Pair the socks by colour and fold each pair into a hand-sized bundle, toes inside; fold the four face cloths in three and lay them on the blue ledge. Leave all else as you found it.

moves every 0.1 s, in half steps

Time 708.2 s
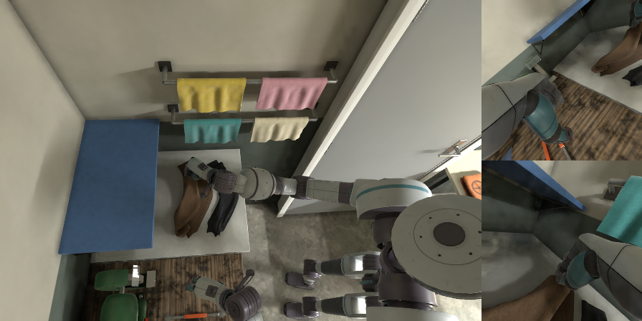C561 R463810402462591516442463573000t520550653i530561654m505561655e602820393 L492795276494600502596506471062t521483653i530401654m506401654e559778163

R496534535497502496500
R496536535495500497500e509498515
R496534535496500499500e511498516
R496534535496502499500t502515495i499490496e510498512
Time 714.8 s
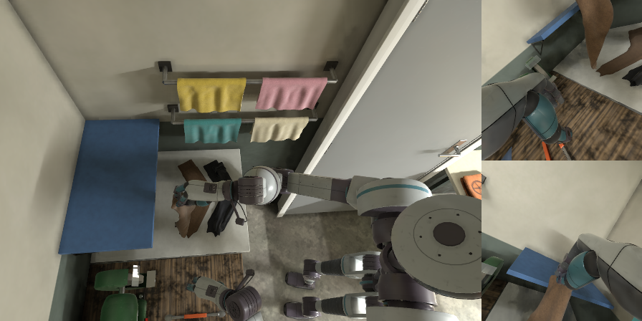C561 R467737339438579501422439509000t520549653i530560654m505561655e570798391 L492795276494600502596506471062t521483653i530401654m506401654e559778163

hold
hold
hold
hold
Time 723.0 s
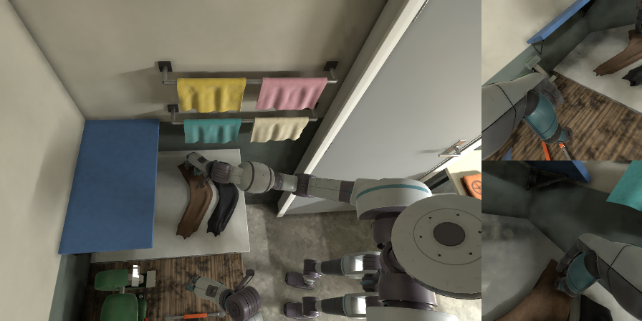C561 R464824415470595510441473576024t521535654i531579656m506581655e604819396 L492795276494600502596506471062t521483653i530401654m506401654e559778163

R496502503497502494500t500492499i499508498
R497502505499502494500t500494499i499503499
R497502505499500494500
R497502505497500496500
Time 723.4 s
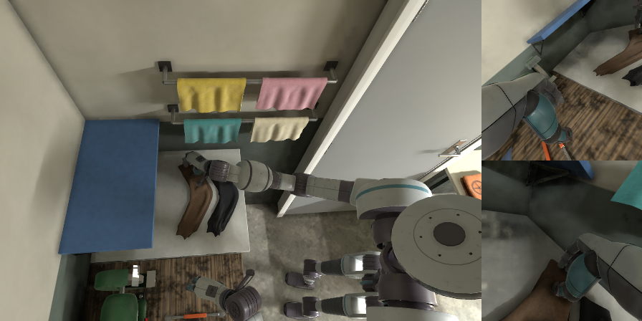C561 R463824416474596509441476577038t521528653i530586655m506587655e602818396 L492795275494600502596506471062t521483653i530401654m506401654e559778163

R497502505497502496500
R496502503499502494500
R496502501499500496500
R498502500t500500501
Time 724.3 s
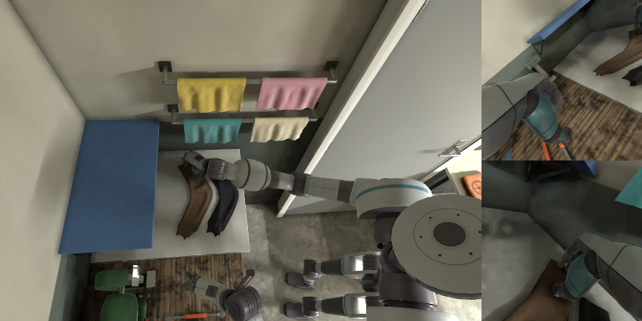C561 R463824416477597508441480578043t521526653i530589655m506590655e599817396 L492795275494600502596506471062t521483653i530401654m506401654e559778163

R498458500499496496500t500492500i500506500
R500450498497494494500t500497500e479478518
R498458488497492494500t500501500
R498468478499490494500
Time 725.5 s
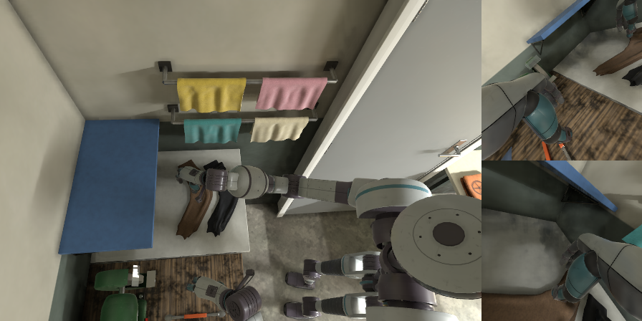C561 R463809384487599503422488562054t521521653i530595655m506595655e589814391 L492795276494600502596506471062t521483653i530401654m506401654e559778163

R502500416499486492500e481502473
R503504418501484494500
R501504419501484494500
R503510418499484494500
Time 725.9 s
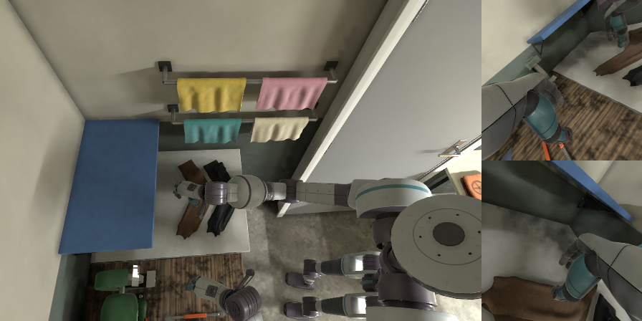C561 R464809366491600502415491553054t521521653i530595655m506595655e585814385 L492795276494600502596506471062t521483653i530401654m506401654e559778163

R503514418499484494500
R503518422499482494500
R503520431501482494500
R502522439501484494500
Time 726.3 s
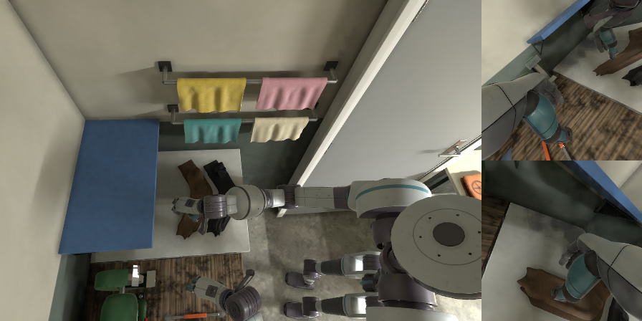C561 R465812352495600501410494543054t521521653i530595655m506595655e583816379 L492795275494600502596506471062t521483653i530401654m506401654e559778163

R500528451499490496500
R498532466e507506491
R500532478498498500500e510508496
R500526488
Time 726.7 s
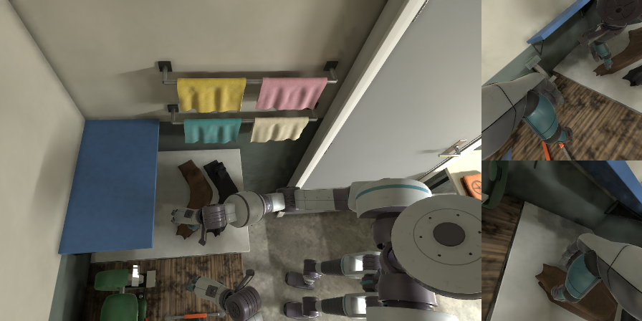C561 R465819342497600501407496537054t521521653i530595655m506595655e584817376 L492795275494600502596507471062t521483653i530401654m506401654e559777163

R501520494
hold
hold
hold
R500504502
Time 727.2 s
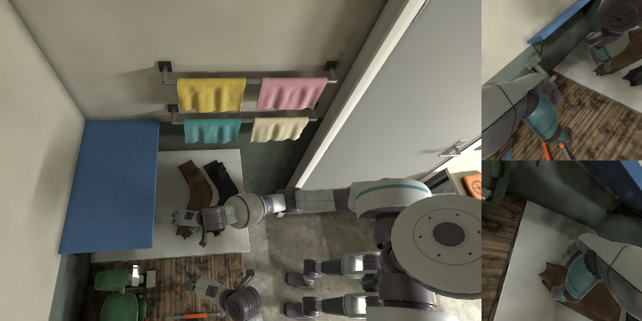C561 R465821341497600501407497537054t521521653i530595655m506595655e585818376 L492795275494600502596506471062t521483653i530401654m506401654e559778163

R501510504502500502500
R503514504
R503512504500500502500
R501512504500500502500
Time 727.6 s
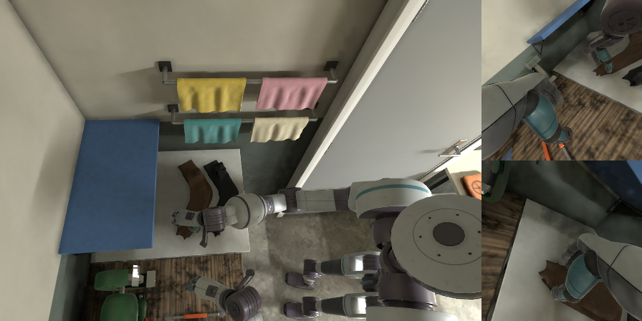C561 R465823342496600502407496537054t521521653i530595655m506595655e586819376 L492795276494600502596506471062t521483653i530401654m506401654e559778163

R501514504500500502500
R502514502500500502500
R502512502501500504500
hold
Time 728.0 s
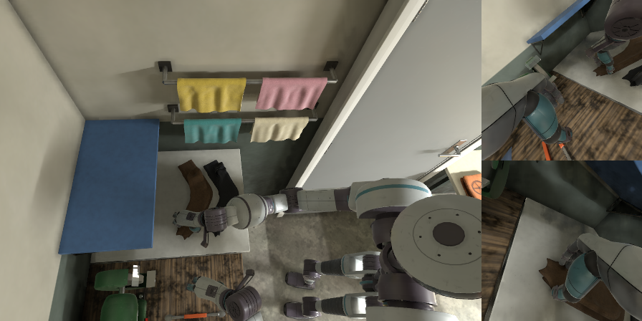C561 R466826342494600502407493537054t521521653i530595655m506595655e588820377 L492795276494600502596506471062t521483653i530401654m506401654e559778163

hold
hold
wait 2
Rt500504500i500496500m500496500
Rt500505500i500495500m500495500
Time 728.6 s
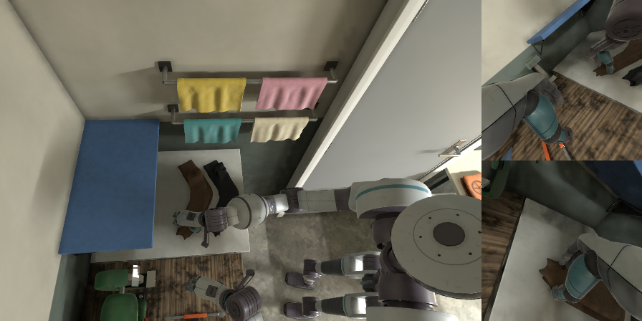C561 R466826342494600502407493537053t521521653i530594655m506595655e589820377 L492795275494600502596506471062t521483653i530401654m506401654e559778163

Rt500505500i500495500m500495500
Rt500505500i500495500m500495500
Rt500505500i500495500m500495500
Rt500505500i500495500m500495500
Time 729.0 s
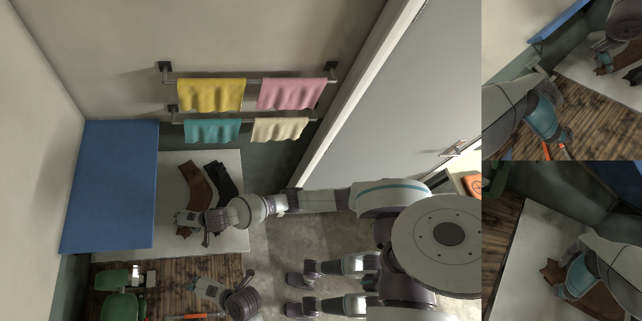C561 R466826343494600502407493537040t521527654i530587655m506588655e589820377 L492795275494600502596506471062t521483653i530401654m506401654e559778163

Rt500505500i500495500m500495500
Rt500505500i500495500m500495500
Rt500506500i500495500m500494500
Rt500506500i500495500m500494500
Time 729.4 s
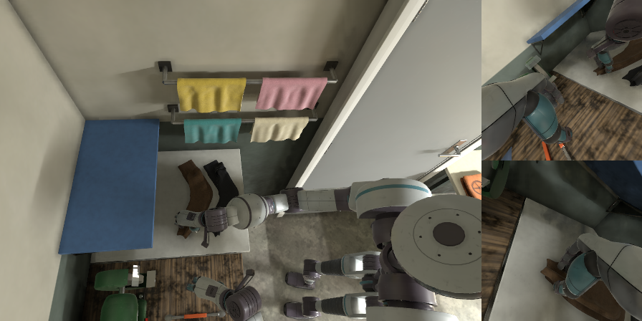C561 R466826343493600502407493537028t521533654i530581655m506581655e589820377 L492795276494600502596506471062t521483653i530401654m506401654e559778163

Rt500506500i500495500m500494500
Rt500506500i500494500m500494500
Rt500506500i500494500m500494500
Rt500506500i500494500m500494500
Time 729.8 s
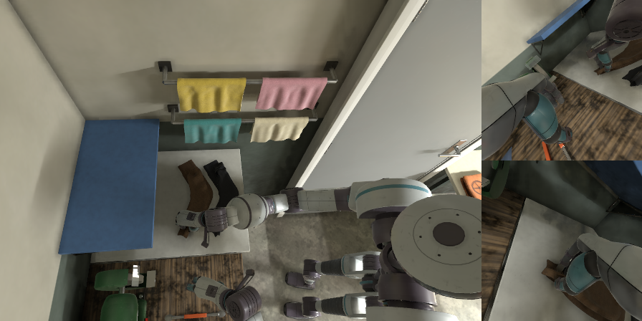C561 R466826343493600502407493537016t521539654i530575655m506575655e589820377 L492795276494600502596506471062t521483653i530401654m506401654e559778163

Rt500506500i500494500m500494500
Rt500506499i500494499m500494499
Rt500507499i500493499m500493499
Rt500507499m500494499
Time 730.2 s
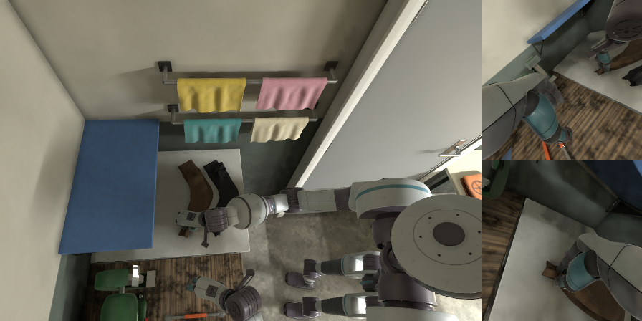C561 R466826343493600502407493537004t522544654i530569655m506568655e589820377 L492795276494600502596506471062t521483653i530401654m506401654e559778163

Rt500502499i500494499m500494499
Rt500508498m500497499
Rt501519494i500489496m501494497
Rt502529490i499483493m501492496
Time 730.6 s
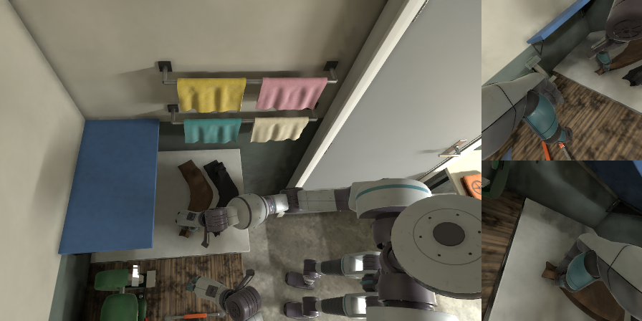C561 R466826343493600502407493537001t522544654i530566655m505565655e589820377 L492795276494600502596506471062t521483653i530401654m506401654e559778163

Rt503531488i499481492m501490495
hold
Rt503531488
Ri498481492
hold
Rm501490495
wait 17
R500496502
R501488504498500502500
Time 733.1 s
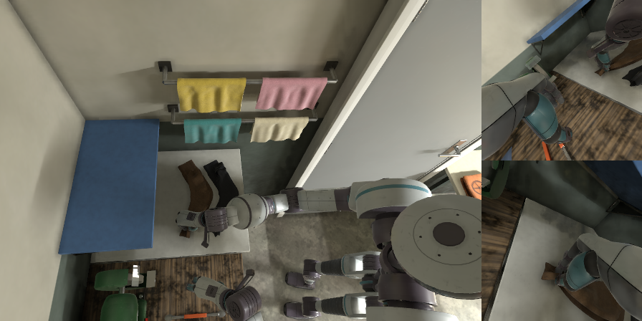C561 R466826343493600502407493537000t522545654i531565655m506564655e589820377 L492795275494600502596506471062t521483653i530401654m506401654e559778163

R501478506495500505500
R503470508493500505500
R506464511491498506500
R509462515491498508500
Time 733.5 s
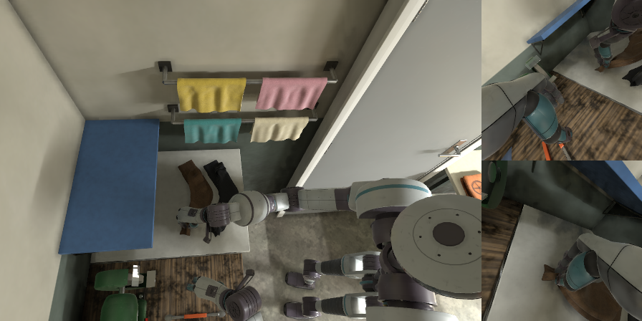C561 R466820344490599498407491537000t522546654i532565655m506564655e590820379 L492795275494600502596507471062t521483653i530401654m506401654e559778163

R509464519489498508500
R510466523489500510500
R511466527488498510500
R513470532488498510500
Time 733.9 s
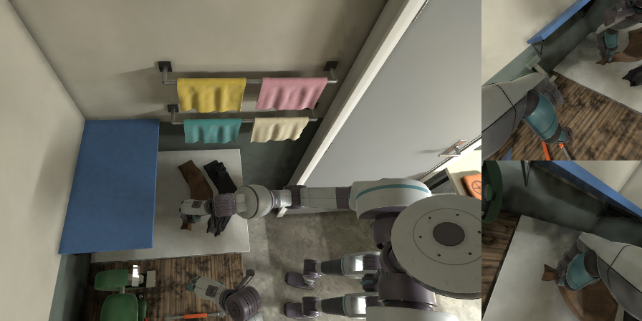C561 R468813348483598490408488536000t522546654i532565655m506564655e593821382 L492795275494600502596506471062t521483653i530401654m506401654e559778163

R514472538488498510500
R515478540487498508500e529502530
R513482540487498508500
R513488540488498510500
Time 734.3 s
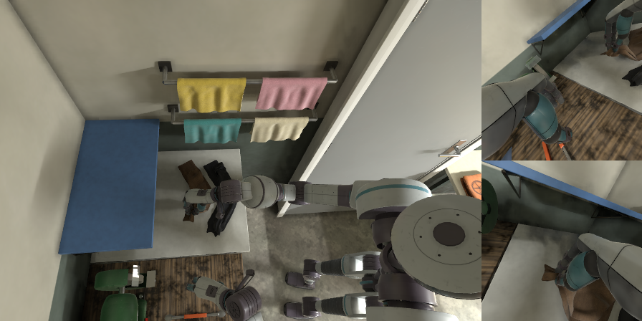C561 R471807356477595481408485536000t522546654i532565655m506564655e599822388 L492795276494600502596507471062t521483653i530401654m506401654e559778163

R513490542486496513500
R512492545486494513500
R511494541488496510500
R508498535489496508500
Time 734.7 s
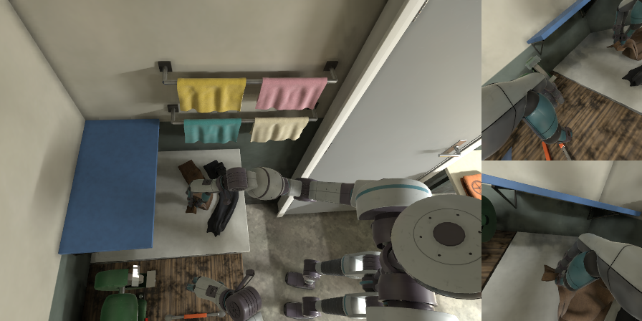C561 R473805364470591471408481535000t522546654i532565655m506564655e608823392 L492795276494600502596507471062t521483653i530401654m506401654e559778163

R506500525491498508500
R505502519493498505500
hold
hold
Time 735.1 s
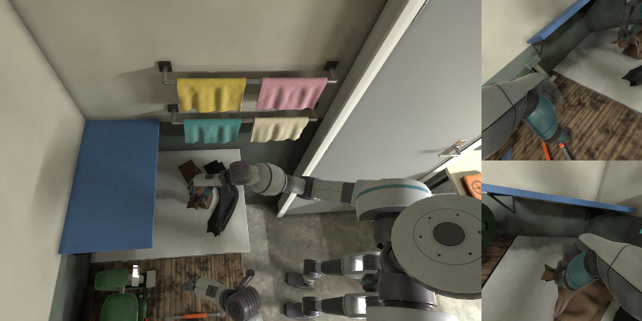C561 R474805368467588466408479534000t522546654i532565655m506564655e612824394 L492795276494600502596506471062t521483653i530401654m506401654e559778163

hold
hold
hold
R501500504496502501500
R500502510492502501500
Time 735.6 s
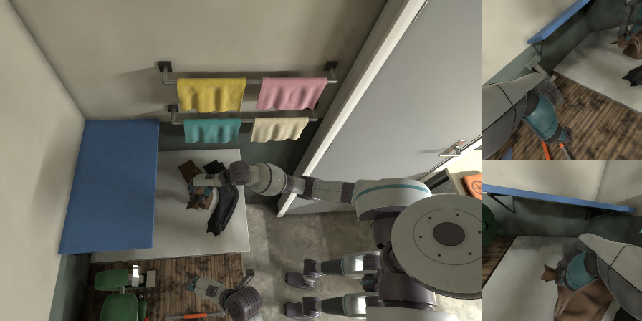C561 R474805368467588465409479535000t522546654i532565655m506564655e612824394 L492795275494600502596506471062t521483653i530401654m506401654e559778163

R501504516488504504500
R502504522485506505500
R502504526479508506500
R503506530475508508500
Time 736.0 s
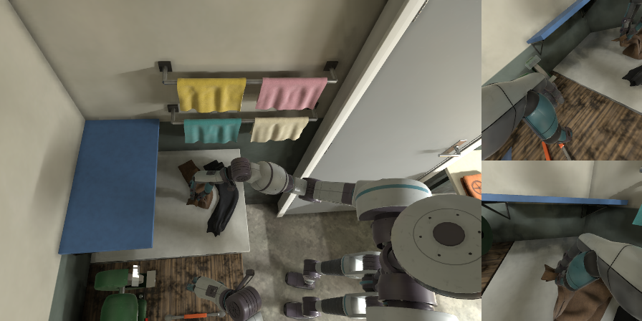C561 R474805372463582457411481541000t522546654i532565655m506564655e615826392 L492795276494600502596506471062t521483653i530401654m506401654e559778163

R503510530475508508500
R503510532475508508500
R501510532475508508500
R501514532475508508500
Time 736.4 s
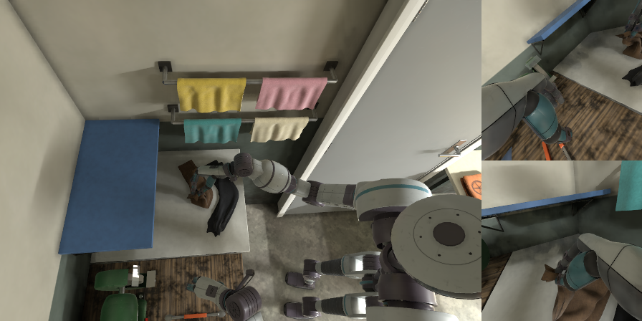C561 R474807378455570445414484549000t522546654i532565655m506564655e621829389 L492795276494600502596507471062t521483653i530401654m506401654e559778163

R502514534473508507500
R502518536473508507500
R502522536475508508500
R502528536475506508500
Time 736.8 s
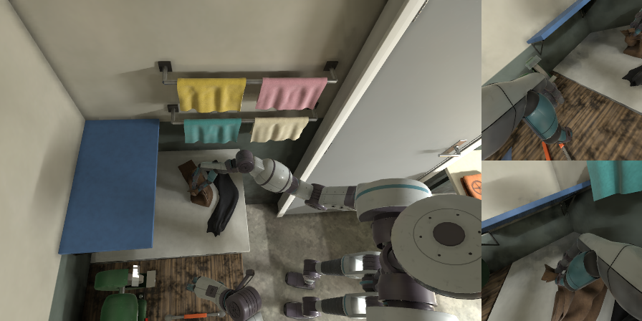C561 R474810385449556435418490556000t522546654i532565655m506564655e625831386 L492795276494600502596507471062t521483653i530401654m506401654e559778163

R501530532475506508500
R501532528477504508500
R501534520483502507500
R500530514487502506500
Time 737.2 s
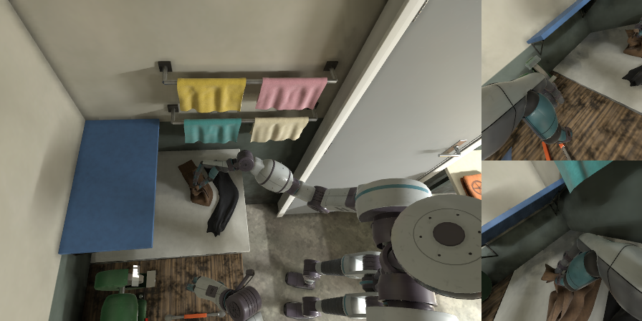C561 R474816391445542428420495559000t522546654i532565655m506564655e629833383 L492795276494600502596506471062t521483653i530401654m506401654e559778163

R500524510490500504500
R499518506494500503500
R501510504
hold
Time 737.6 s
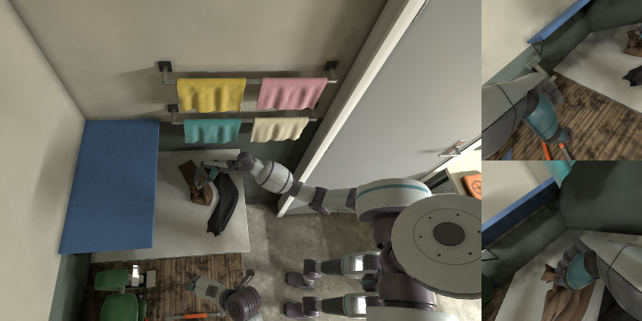C561 R474819393443537427420496560000t522546654i532565655m506564655e630834382 L492795276494600502596506471062t521483653i530401654m506401654e559778163

R500500500
hold
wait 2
Rt502527489i497485493m501493496
R500502502t501509495i498502498m500507499
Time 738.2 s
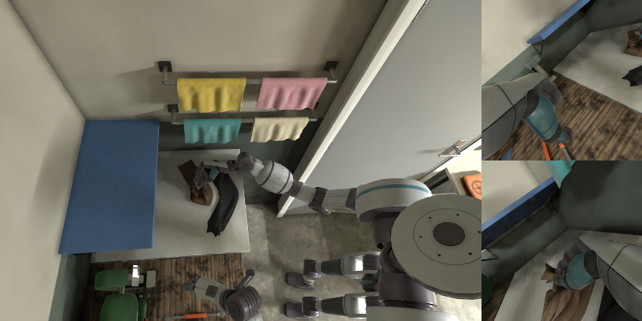C561 R474819393443538427420496560000t521546654i530566655m506565655e630834382 L492795276494600502596506471062t521483653i530401654m506401654e559778163

Rt500485500i499517501m500520501
Rt500474500i501526500m500524500
R498500502t500473501i500523500
R499502504t500487500m500513500
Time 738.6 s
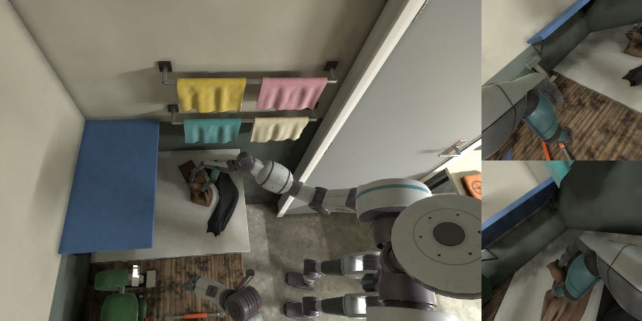C561 R474820393443538427420496560048t522522654i530592655m506589654e630834382 L492795276494600502596506471062t521483653i530401654m506401654e559778163

Rm500507500
R500502502i500501500
R500502502t500501500
hold
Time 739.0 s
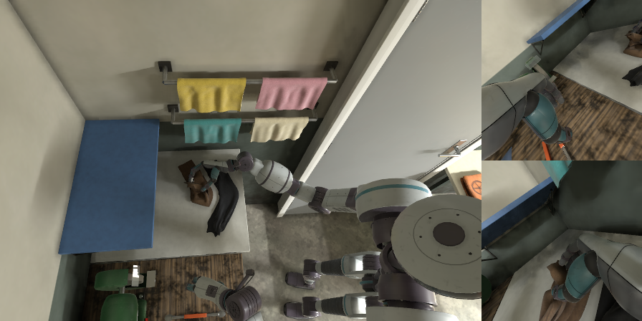C561 R474820394443538427420496560053t522521654i530594655m506595654e630833383 L492795276494600502596506471062t521483653i530401654m506401654e559778163

R500500502
R499500504
R499502504
hold
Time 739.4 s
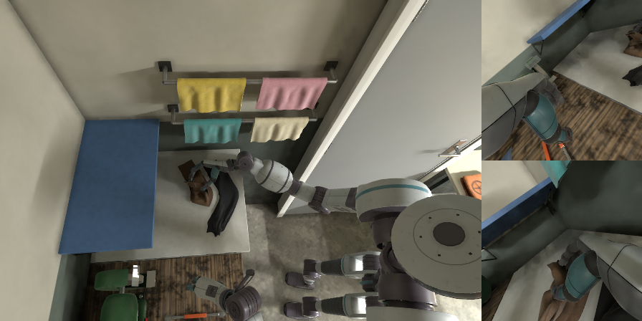C561 R474820394443538427420496560052t522522653i530594655m506595654e630833383 L492795276494600502596506471062t521483653i530401654m506401654e559778163

hold
hold
R503492504502502498500
R505484507505504495500
R506474511511504492500
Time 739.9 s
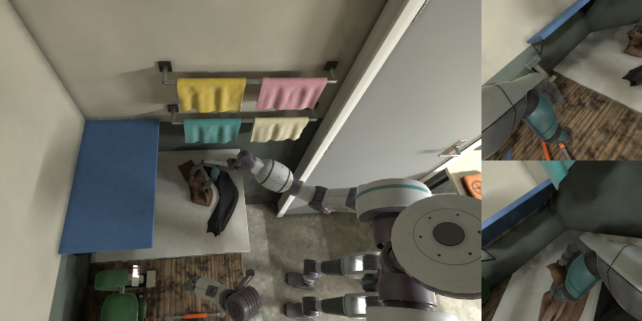C561 R474819395443540428421496561052t522522653i530594655m506595654e630833384 L492795276494600502596506471062t521483653i530401654m506401654e559778163

R506468511514506489500
R507464515518508487500
R505466515520508487500
R501472516522510484500
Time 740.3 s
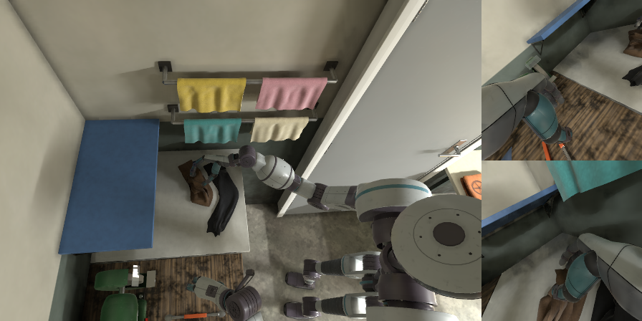C561 R475812399443553437424495564052t522522653i530594655m506595654e628831387 L492795275494600502596506471062t521483653i530401654m506401654e559778163

R496480515521510482500
R490484516519510481500
R488484514519510481500
R486486513519512483500
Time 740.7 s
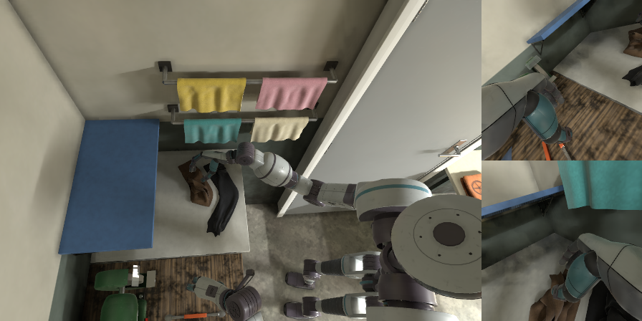C561 R474810402447568450428496569052t522522653i530594655m506595654e622828391 L492795275494600502596506471062t521483653i530401654m506401654e559778163

R486488511519512483500
R484490511519510481500
R482492511519510481500
R482492513521510480500
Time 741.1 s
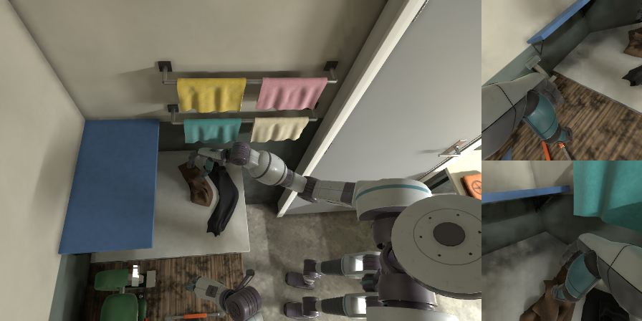C561 R471808405453581464433495574052t522522653i530594655m506595654e613824394 L492795275494600502596507471062t521483653i530401654m506401654e559778163

R484494513519510481500
R484496513519510481500
R482500513517510479500
R482502513516508477500
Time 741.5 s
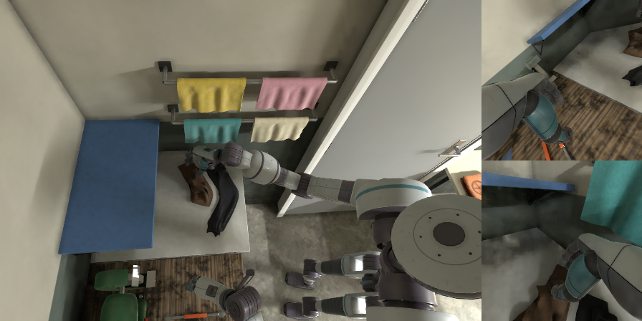C561 R468808409464591478438494578052t522522653i530594655m506595654e604819396 L492795276494600502596506471062t521483653i530401654m506401654e559778163

R482506513516508477500
R482512513516508477500
R482514515514508477500
R482518515514508477500
